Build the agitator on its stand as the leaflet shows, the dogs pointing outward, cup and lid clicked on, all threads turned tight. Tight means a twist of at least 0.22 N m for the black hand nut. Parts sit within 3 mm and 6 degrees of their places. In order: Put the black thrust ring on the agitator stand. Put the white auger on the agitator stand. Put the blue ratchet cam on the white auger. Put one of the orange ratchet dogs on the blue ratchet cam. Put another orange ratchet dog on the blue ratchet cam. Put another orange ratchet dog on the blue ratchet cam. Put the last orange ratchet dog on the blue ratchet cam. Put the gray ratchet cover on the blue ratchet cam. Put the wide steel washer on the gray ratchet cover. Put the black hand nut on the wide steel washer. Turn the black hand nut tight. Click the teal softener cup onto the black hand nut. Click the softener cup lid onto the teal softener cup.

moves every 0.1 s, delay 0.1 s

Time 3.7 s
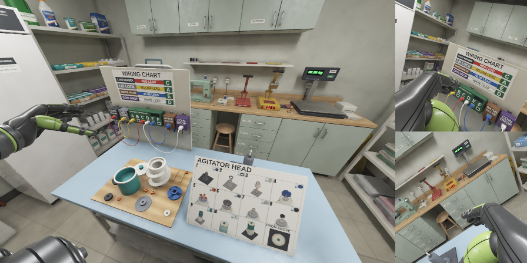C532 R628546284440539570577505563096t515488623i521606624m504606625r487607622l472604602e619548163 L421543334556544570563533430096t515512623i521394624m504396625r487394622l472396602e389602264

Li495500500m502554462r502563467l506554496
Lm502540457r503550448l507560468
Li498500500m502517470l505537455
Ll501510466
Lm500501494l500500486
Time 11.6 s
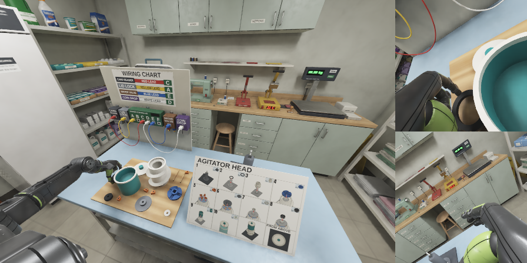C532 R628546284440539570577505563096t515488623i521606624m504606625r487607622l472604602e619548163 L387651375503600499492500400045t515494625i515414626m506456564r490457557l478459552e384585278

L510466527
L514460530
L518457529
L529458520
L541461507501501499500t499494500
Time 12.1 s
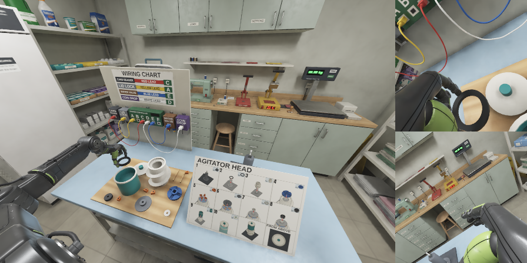C532 R628546284440539570577505563096t515488623i521606624m504606625r487607622l472604602e619548163 L394633388503600499492499400045t516494625i515414626m506456564r490457557l478459552e387580288

L551468493
L554473484500502500500
L555477481
L556478481500501499500
L556479483500501499500
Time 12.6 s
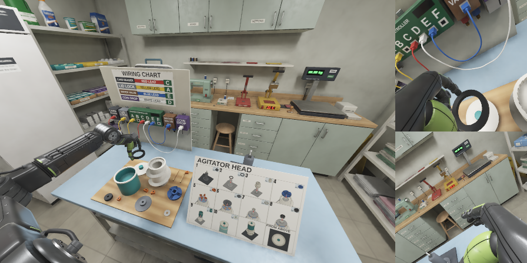C532 R628546284440539570577505563096t515488623i521606624m504606625r487607622l472604602e619548163 L425617382503600500490500401045t515494625i515414626m506456564r490457557l478459552e386573290

L557480485500502499500
L558481487500503499500
L559481489500503499500
L559482491500503499500
L559483494500503499500
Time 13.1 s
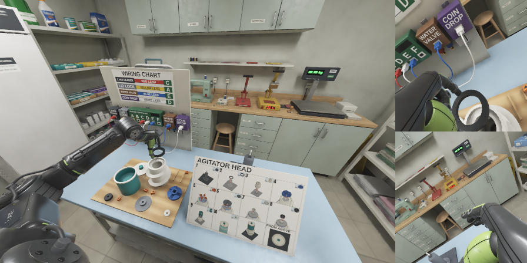C532 R628546284440539570577505563096t515488623i521606624m504606625r487607622l472604602e619548163 L456607376504600500486501401045t515494625i515414626m506456564r490457557l478459552e397584302

L560486499500503499500
L561488503500503499500
L560491508
L559493512500502499500
L554495514
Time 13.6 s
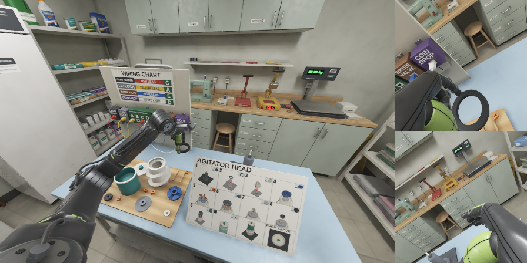C532 R628546284440539570577505563096t515488623i521606624m504606625r487607622l472604602e619548163 L488602379505600500481501402045t515494625i515414626m506456564r490457557l478459552e424590318

L546497515500501500500
L533498512
L522499508501501499500
L510500504
hold
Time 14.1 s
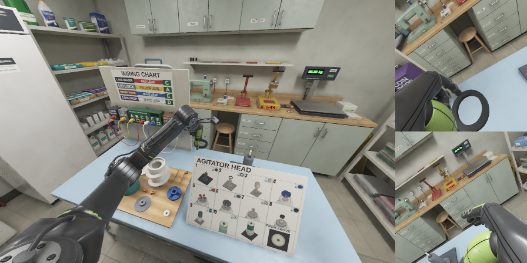C532 R628546283440539570577505563096t515488623i521606624m504606625r487607622l472604602e618548162 L504601384505600500480501402045t515494625i515414626m506456564r490457557l478459552e439589324

L498499500
hold
L499499500
Lt501494500
hold
L497499499
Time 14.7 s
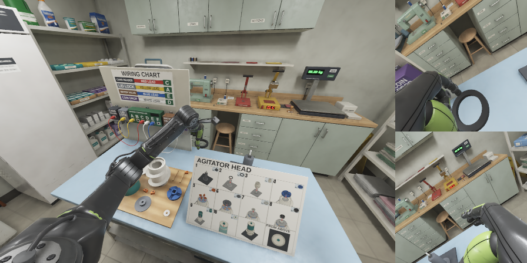C532 R628546283440539570577505563096t515488623i521606624m504606625r487607622l472604602e618548163 L505601385505600500480501402044t515494625i515413626m506456564r490457557l478459552e440589324

hold
hold
L499499500
hold
Le497496501
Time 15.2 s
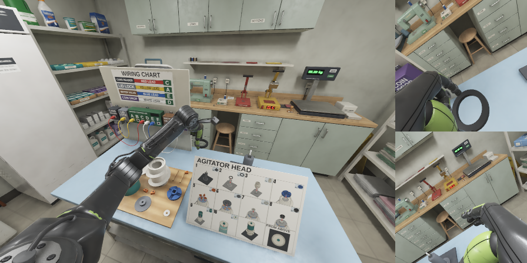C532 R628546283440539570577505563096t515488623i521606624m504606625r487607622l472604602e619548163 L504601385506600500480501402044t515494625i515413626m506456564r490457557l478459552e439589324

Le491486504
Le486479505
Le485476505
L499498499500500500500e486475504
Le489475504
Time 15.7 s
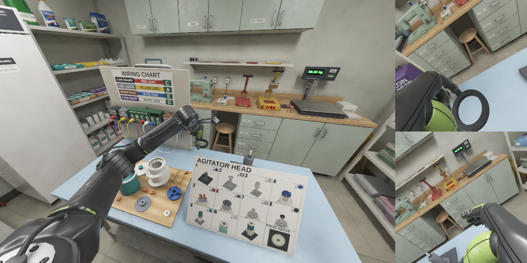C532 R628546283440539570577505563096t515488623i521606624m504606625r487607622l472604602e619548163 L504601385505600500480501402044t515494625i515413626m506456564r490457557l478459552e434581325

Le490475503
Le491477502
Le493476502
Le493475501
Le495473501
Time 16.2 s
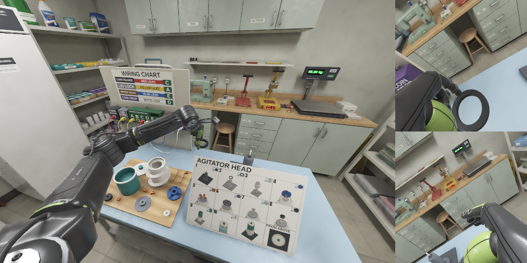C532 R628546283440539570577505563096t515488623i521606624m504606625r487607622l472604602e619548163 L504601385505600500480501402044t515494625i515413626m506456564r490457557l478459552e429568327

Le497475501
Le498480501
hold
hold
hold
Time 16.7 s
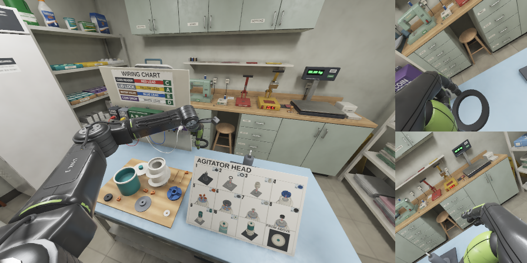C532 R628546284440539570577505563096t515488623i521606624m504606625r487607622l472604602e619548163 L504601385505600500480501402044t515494625i515413626m506456564r490457557l478459552e427557327

hold
hold
B500502494
B501507483
B502512468
B504517455
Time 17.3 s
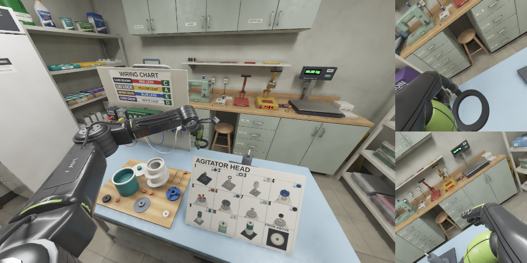C532 R628546284440539570577505563096t515488623i521606624m504606625r487607622l472604602e616548162 L504601385505600500480501402044t515494625i515413626m506456564r490457557l478459552e427558329

B505522444
B505526435
L499499500 B505527429
B506528426
B507528426
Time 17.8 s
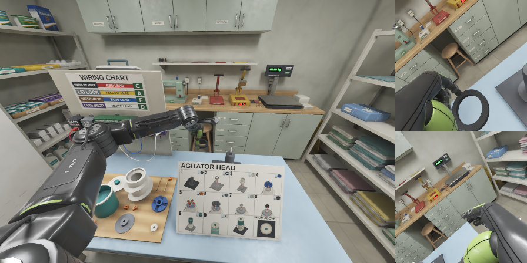C532 R628546284440539570577505563096t515488623i521606624m504606625r487607622l472604602e619548163 L504601385505600500480501402044t515494625i515413626m506456564r490457557l478459552e427558327

B506527429
B505524436
B504521445
B504517455
B502512468
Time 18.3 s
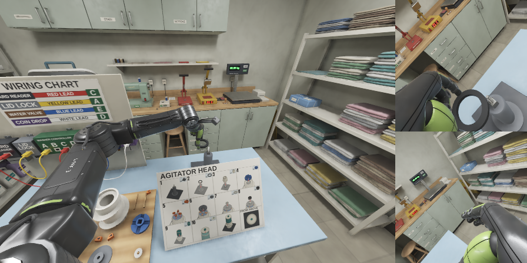C532 R628546283440539570577505563096t515488623i521606624m504606625r487607622l472604602e617548161 L505601385505600500480501402044t515494625i515413626m506456564r490457557l478459552e429558328

B501507483
hold
hold
hold
L499508499 B500500499
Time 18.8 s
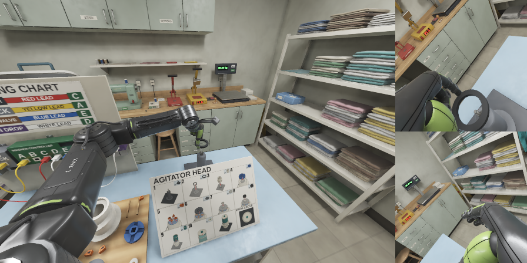C532 R628546283440539570577505563096t515488623i521606624m504606625r487607622l472604602e619548162 L504601385505600500480501402044t515494625i515413626m506456564r490457557l478459552e427558327

L498518500500500499500t499495500
L498526501
L498529501
L499528499
L499524499
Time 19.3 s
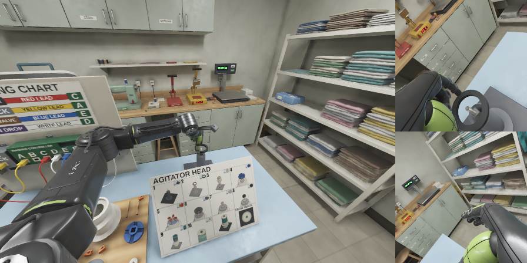C532 R628546283440539570577505563096t515488623i521606624m504606625r487607622l472604602e619548162 L504613385506600500480501402045t514494625i515413626m506456564r490457557l478459552e427564327

L499517499
L498513499
L499510500
L499511500
L499511499e501502500
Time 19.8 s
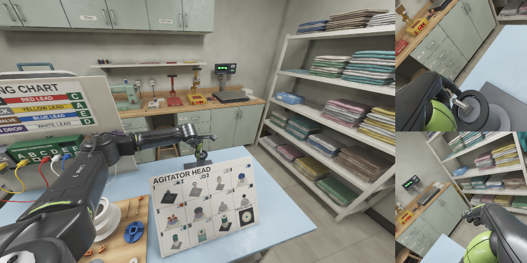C532 R628546283440539570577505563096t515488623i521606624m504606625r487607622l472604602e619548163 L504622385506600500480501402045t514494625i515413626m506456564r490457557l478459552e427567326

L499511499500500498500
L498507500499500493500t501494500i501506500
L497505500498500488500
L496502500497500486500
L496501499497500485500
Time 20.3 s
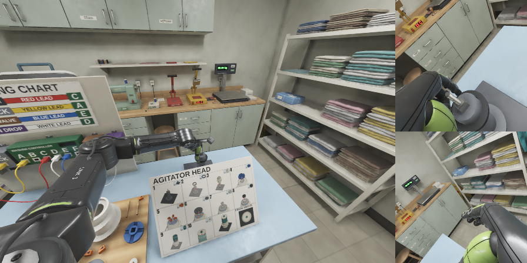C532 R628546283440539570577505563096t515488623i521606624m504606625r487607622l472604602e618548162 L504627385517598498480501402044t514494625i515413626m506456564r490457557l478459552e423570324

L496502500497500485500
L497502500497500485500
L497502500497500485500
L496502500497500485500
L496503500497500485500
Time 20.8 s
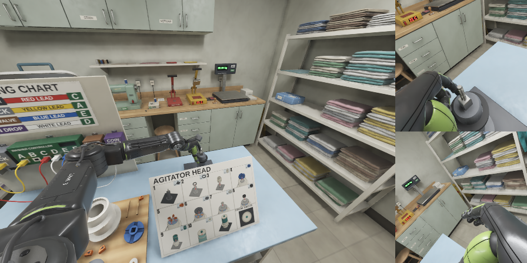C532 R628546284440539570577505563096t515488623i521606624m504606625r487607622l472604602e619548163 L504627385541591492480501402044t514494624i515413626m506456564r490457557l478459552e417573321

L497503500498500485500t502494500i500507500
L497503500498500485500e493504495
L497503500497500486500
L498501500498500491500
hold
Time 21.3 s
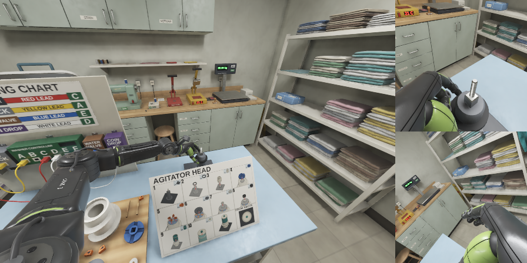C532 R628546284440539570577505563096t515488623i521606624m504606625r487607622l472604602e619548163 L503629385565575488481500402044t515494624i515414626m506456564r490457557l478459552e412576317

hold
hold
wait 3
L500498498
hold
hold
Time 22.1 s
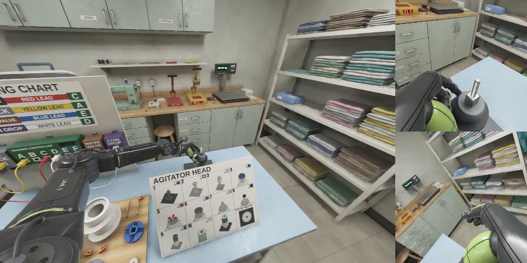C532 R628546284440539570577505563096t515488623i521606624m504606625r487607622l472604602e619548163 L503629385566574488481501402044t515494624i515414626m506456564r490457557l478459552e412576317

hold
L500508499501500501500
L500518499501500503500
L500528499500500504500
L500531500501500505500
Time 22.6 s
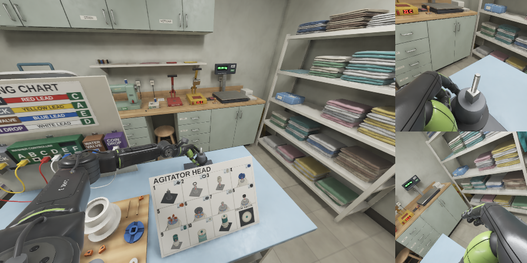C532 R628546284440539570577505563096t515488623i521606624m504606625r487607622l472604602e619548163 L504634385564576488480501402044t515494624i515414626m506456564r490457557l478459552e414578318

L500533500501500505500
L500531499501499505500
L500526499501499504500
L499518500501500503500
L499512500t500493500
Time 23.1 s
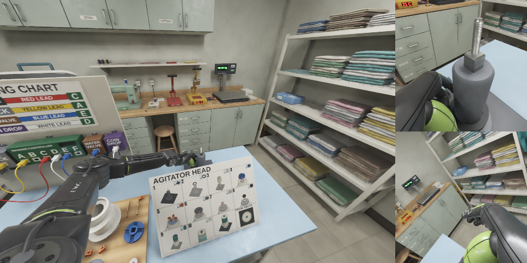C532 R628546284440539570577505563096t515488623i521606624m504606625r487607622l472604602e619548163 L504649385557581489481501402045t516494624i515414626m506456564r490457557l478459552e418584318

L499508500
hold
L500500499
hold
hold
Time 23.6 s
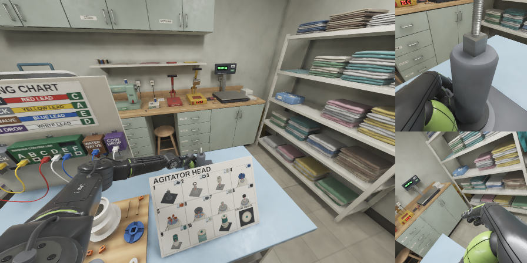C532 R628546284440539570577505563096t515488623i521606624m504606625r487607622l472604602e619548163 L503653385556582489480501402044t516494624i515414626m506456564r490457557l478459552e420585319

Lt499497500i500503500
Lt500501500i500501500
Lt500502500i500498500
Lt500504500i500496500
Lt500508500i500492500m500501502r500500502l500500502
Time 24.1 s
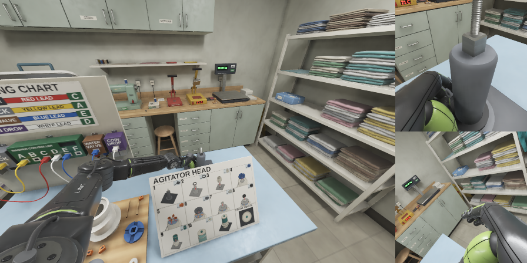C532 R628546284440539570577505563096t515488623i521606624m504606625r487607622l472604602e619548163 L504653385556582489480501402048t516496624i515411626m506456564r490457557l478459552e420586318

Lt499509500i500493500m500501506r500502504l500501504
Lt499505500m500501507r500500504
Lt500501500m500500506r500502505l501502503
Lt500499500m500500504r500501504l501501503
Lt500499500r500502503l501501503
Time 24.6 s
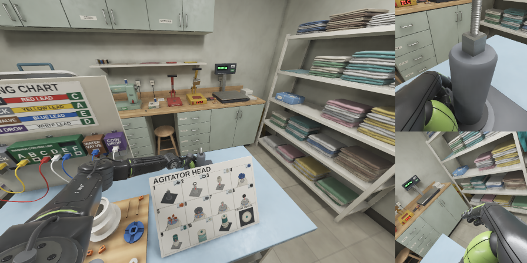C532 R628546284440539570577505563096t515488623i521606624m504606625r487607622l472604602e619548163 L504654385556582489480501402058t515504624i515404626m506457572r490459563l478460557e420586318

Lr500500502
hold
Lr500500501
hold
hold
L498499500
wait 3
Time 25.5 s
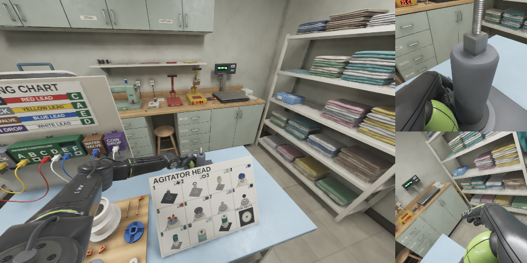C532 R628546284440539570577505563096t515488623i521606624m504606625r487607622l472604602e619548163 L503654385556582489480501402057t515503624i515404626m506457574r490460566l479461559e420586318

L493493500
L487484502e490487500
L480472503
L477462503
L479451503
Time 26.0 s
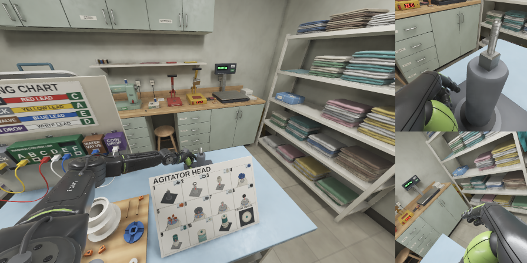C532 R628546284440539570577505563096t515488623i521606624m504606625r487607622l472604602e619548163 L496643387556582490481501402058t515503624i515404626m506457574r490460566l479461559e413579317

L486444502
L490441501
L491439500500500501500e488477496
L491440500500497504500e491474498
L490441500500493508500t500506499i500493499
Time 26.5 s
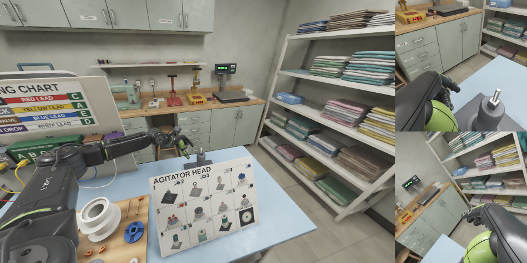C532 R628546284440539570577505563096t515488623i521606624m504606625r487607622l472604602e619548163 L490613388555583491483501402058t515503624i515404626m506457574r490460566l479461559e405566314

L489447500500492509500t500509499i500490498
L490453501500493508500i501493498
L492466501500495506500
L495478500500497504500
L497489499i500499500
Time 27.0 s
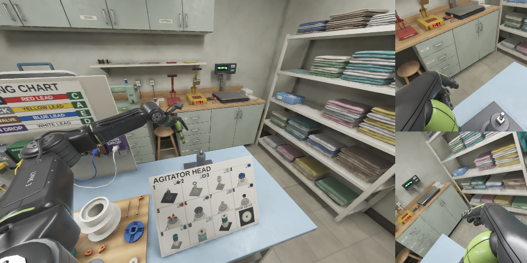C532 R628545284440539570577505563096t515488623i521606624m504606625r487607622l472604602e619548163 L485592389545589497494499400071t515512623i515395624m506457574r490460566l479461559e405559315

hold
hold
hold
B500500501
B502496507
B504489517
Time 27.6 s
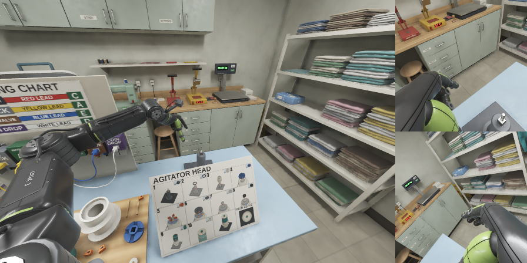C532 R628545284440539570577505563096t515488623i521606624m504606625r487607622l472604602e619548163 L485591389544590497494499400071t515512623i515394624m506457574r490460566l479461559e405558315

B507480530
B510472541
B514464552
B517459560
B519455568
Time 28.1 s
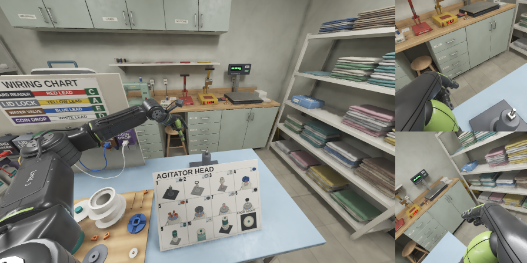C532 R629545284440539570577505563096t515488623i521606624m504606625r487607622l472604602e620548163 L486591389544590497494499400071t515512623i515394624m506457574r490460566l479461559e407558315

B520452574
B521449577
B522448578
B521449577
B520451574
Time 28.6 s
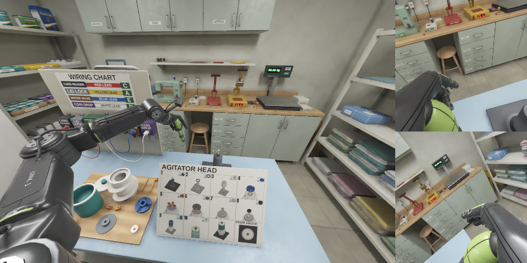C532 R628545284440539570577505563096t515488623i521606624m504606625r487607622l472604602e623548167 L485590389544590497494499400071t515512623i515394624m506457574r490460566l479461559e405558313

B519454570
B517459562
B515464555
B512470544
B508478533
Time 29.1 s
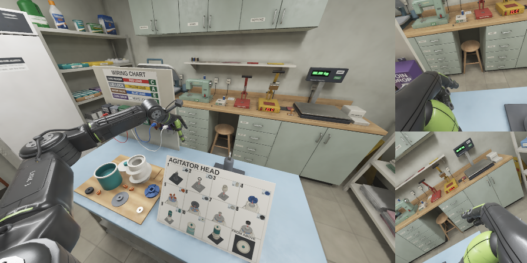C532 R628546284440539570577505563096t515488623i521606624m504606625r487607622l472604602e618548163 L485591389544590497494499400071t515512623i515394624m506457574r490460566l479461559e404558315

B505486521
hold
hold
hold
hold
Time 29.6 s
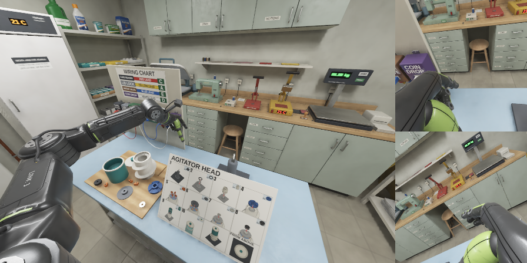C532 R627545284440539570577505563096t515488623i521606624m504606625r487607622l472604602e618548163 L484591389544590497494499400071t515512623i515394624m506457574r490460566l479461559e404558315

hold
hold
hold
hold
hold
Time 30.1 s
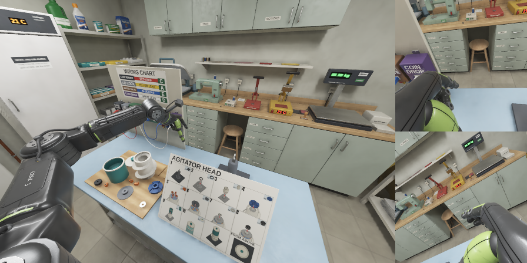C532 R628546284440539570577505563096t515488623i521606624m504606625r487607622l472604602e619548163 L485591389544590497494499400071t515512623i515394624m506457574r490460566l479461559e405558315

L492496493500498500500
L484493485500497500500
L473490476500495500500
L465488468500493500500
L457487463500491501500
